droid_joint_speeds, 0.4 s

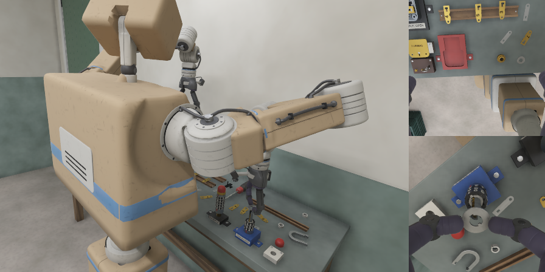R joints 110 30 -115 125 -69 5 130, 316 -219 113, 0 0 -100, 61 79 0, 23, tips 0 -21 130, 0 19 131. L joints 136 17 -115 87 -84 43 -118, 400 205 327, 0 0 -100, 0 -100 0, 126, tips 0 75 146, 0 -74 147. Torso joints 550. Base. Camera -294 -555 569, 69 65 -32, 70 -71 7

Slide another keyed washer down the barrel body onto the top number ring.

[-0.06, 0.00, -0.02, -0.03, 0.02, -0.06, -0.04, 0.94, 0.000, 0.000, 0.000, 0.000, 0.000, 0.000, 0.00, 0.00, 0.00, 0.00, 0.00, 0.00, 0.00, 0.00, 0.000, 0.000, 0.000, 0.000, 0.000, 0.000, 0.000, 0.000, 0.000, 0.000]
